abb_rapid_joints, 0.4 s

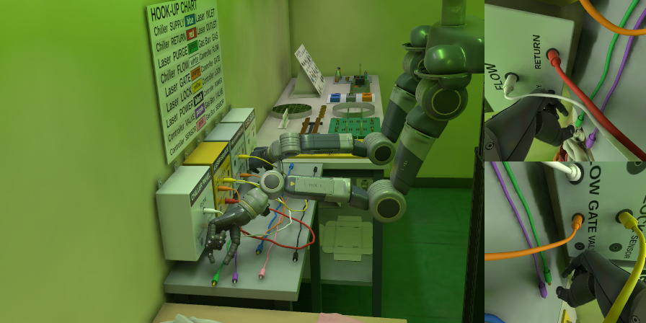R joints -12 30 -7 65 -49 -67 12, 622 -221 49, 6 -71 -70, 100 2 7, 9, tips 15 30 124, 15 64 126, 7 43 74, -10 40 66, -22 39 59. L joints 5 28 2 69 -40 -51 -9, 622 391 50, 4 71 -70, -100 0 -6, 10, tips 15 -29 124, 15 -64 125, 6 -44 74, -10 -40 66, -22 -39 59. Torso joints 648. Base. Camera 266 1499 730, 23 -91 -34, -97 -21 -8
T_ROB_R: MoveAbsJ [-12.3,30.5,-7.1,65.3,-49.2,-67.3,11.9], vmax, fine, tool0;
T_ROB_R: g_MoveTo 9.1;
T_ROB_R: Set_thumb [15.0,29.6,124.2];
T_ROB_R: Set_index [15.1,64.2,125.8];
T_ROB_R: Set_middle [6.6,43.2,73.9];
T_ROB_R: Set_ring [-9.8,39.9,65.5];
T_ROB_R: Set_little [-21.7,39.1,59.1];
T_ROB_L: MoveAbsJ [5.0,28.2,1.7,68.7,-40.1,-51.1,-8.8], vmax, fine, tool0;
T_ROB_L: g_MoveTo 10.0;
T_ROB_L: Set_thumb [15.3,-29.0,124.1];
T_ROB_L: Set_index [15.1,-64.3,125.4];
T_ROB_L: Set_middle [6.2,-43.6,74.3];
T_ROB_L: Set_ring [-9.6,-40.1,65.6];
T_ROB_L: Set_little [-21.6,-39.0,59.1];
Set_torso [647.6];
Set_base [0.0,0.0,0.0];

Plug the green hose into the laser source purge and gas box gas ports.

T_ROB_R: MoveAbsJ [-15.4,35.7,-7.4,52.8,-54.6,-71.3,25.1], vmax, fine, tool0;
T_ROB_R: g_MoveTo 8.4;
T_ROB_R: Set_thumb [14.9,30.2,124.2];
T_ROB_R: Set_index [15.0,63.6,125.1];
T_ROB_R: Set_middle [6.5,43.3,73.4];
T_ROB_R: Set_ring [-9.9,39.9,65.6];
T_ROB_R: Set_little [-21.5,39.1,59.2];
T_ROB_L: MoveAbsJ [6.6,29.2,2.2,63.7,-41.9,-47.4,-6.0], vmax, fine, tool0;
T_ROB_L: g_MoveTo 10.1;
T_ROB_L: Set_thumb [15.2,-29.1,124.1];
T_ROB_L: Set_index [14.9,-64.6,125.3];
T_ROB_L: Set_middle [6.1,-43.7,73.6];
T_ROB_L: Set_ring [-9.6,-40.0,65.6];
T_ROB_L: Set_little [-21.4,-39.0,59.1];
